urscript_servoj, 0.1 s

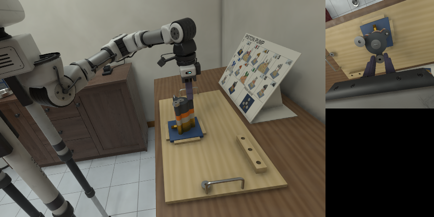R joints -39 96 79 112 80 98 131, 671 -132 179, 0 0 -100, 42 91 0, 23. Torso joints 602. Base. Camera 377 -665 504, 27 81 -52, 90 -41 -17
servoj([-0.6877, 1.6679, 1.3713, 1.9530, 1.4034, 1.7138, 2.2844])
rq_move(201)
set_torso([0.602])
set_base([0.000, 0.000, 0.0000])

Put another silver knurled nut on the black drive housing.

servoj([-0.6866, 1.6826, 1.3839, 1.9529, 1.3989, 1.7036, 2.7114])
rq_move(175)
set_base([0.000, 0.000, -0.0002])
